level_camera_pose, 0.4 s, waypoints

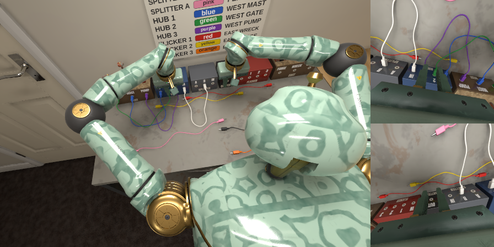R 131 589 536, -3 99 16, -99 -1 -13, 22. L -114 587 509, -2 99 17, -99 0 -12, 22. Base. Camera 692, -8 86 51, 100 9 0
R533647384497599516401499487022 L471647377498599517401500488022 B500500500

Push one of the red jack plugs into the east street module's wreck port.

R532647384498598517401500488022 L471647377498599517401500487022 B500405500
